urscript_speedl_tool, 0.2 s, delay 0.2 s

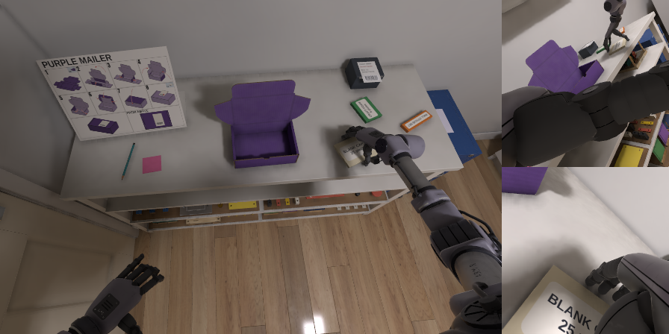R 403 829 456, -2 100 4, -42 -4 90, 96, tips 15 -21 118, 27 112 121, 5 114 120, -17 115 117, -39 100 104. L -259 692 -27, 15 97 21, -55 26 -80, 77, tips 120 4 40, 24 -89 123, 5 -87 120, -14 -84 117, -42 -112 96. Base. Camera 1662, 0 91 42, 100 0 0

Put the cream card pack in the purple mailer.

speedl(in_tool([0.000, 0.000, 0.000, 0.00, 0.00, 0.00]), a=5) # right
rq_move(22) # right
set_thumb([0.000, 0.036, 0.004]) # right
set_index([0.002, -0.002, -0.003]) # right
set_middle([0.000, -0.038, -0.001]) # right
set_ring([0.003, -0.038, -0.001]) # right
set_little([0.001, -0.007, -0.002]) # right
speedl(in_tool([0.000, 0.000, 0.000, 0.00, 0.00, 0.00]), a=5) # left
rq_move(53) # left
set_thumb([0.000, 0.000, 0.000]) # left
set_index([0.000, 0.000, 0.000]) # left
set_middle([0.000, 0.000, 0.000]) # left
set_ring([0.000, 0.000, 0.000]) # left
set_little([0.000, 0.000, 0.000]) # left
set_base([0.000, 0.000, 0.00])
